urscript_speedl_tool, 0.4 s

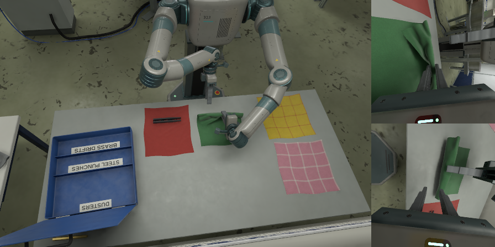R 166 1064 693, 5 91 -42, 10 -42 -90, 41. L 254 1107 622, -9 57 81, -6 -82 57, 15. Base. Camera 2045, 3 89 45, 100 -4 0

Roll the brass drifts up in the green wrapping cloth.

speedl(in_tool([-0.001, -0.001, -0.001, 0.00, 0.00, 0.00]), a=5) # right
rq_move(173) # right
speedl(in_tool([0.002, 0.002, 0.001, 0.00, 0.00, 0.00]), a=5) # left
rq_move(237) # left
set_base([0.000, -0.001, 0.000])
